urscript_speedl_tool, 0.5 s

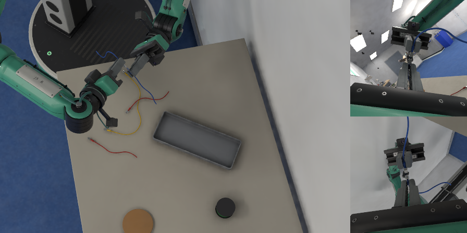R -98 1443 733, 44 26 86, -61 79 7, 4. L -60 1473 724, -46 -25 -85, -60 79 9, 4. Camera 1703, 4 93 37, 100 -4 0

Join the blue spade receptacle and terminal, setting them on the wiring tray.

speedl(in_tool([0.000, 0.000, 0.000, 0.00, 0.00, 0.00]), a=5) # right
rq_move(254) # right
speedl(in_tool([0.007, -0.001, 0.003, -0.01, 0.01, 0.00]), a=5) # left
rq_move(255) # left
